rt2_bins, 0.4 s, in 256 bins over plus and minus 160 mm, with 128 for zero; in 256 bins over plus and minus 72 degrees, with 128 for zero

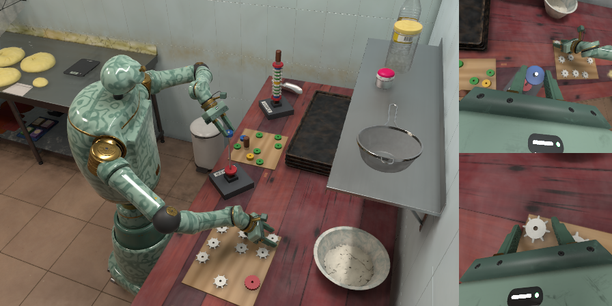R 656 -250 828, 71 10 -70, 13 -99 0, 62. L 466 73 1110, 58 -41 -70, -53 -85 6, 35. Base. Camera 614 -1205 2120, -9 75 -66, 100 8 -4

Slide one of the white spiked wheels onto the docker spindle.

0 128 128 128 128 128 127 191 127 126 98 133 127 128 184 128 128 128
